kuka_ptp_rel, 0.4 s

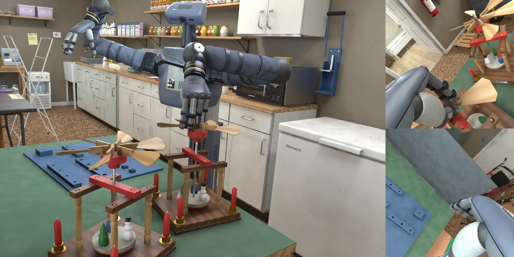R joints 114 56 -70 115 88 -102 57, 461 -228 412, 0 0 -100, 100 0 0, 96, tips 15 -12 123, 21 106 124, 4 106 125, -13 107 122, -28 104 102. L joints 107 71 -97 100 56 -83 76, 575 474 257, 12 4 -99, -68 -72 -11, 0, tips 15 -37 124, 24 -51 126, 6 -54 125, -10 -42 56, -22 -42 51. Torso joints 700. Base. Camera 1236 1057 466, -74 -63 -24, -66 75 5

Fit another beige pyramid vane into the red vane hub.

R: PTP_REL {A1 0.11, A2 -0.01, A3 0.07, A4 0.15, A5 0.10, A6 -0.11, A7 0.16}
L: PTP_REL {A1 -0.13, A2 2.22, A3 1.84, A4 -1.83, A5 6.98, A6 5.85, A7 -14.91}
L: GRIP(0.0)
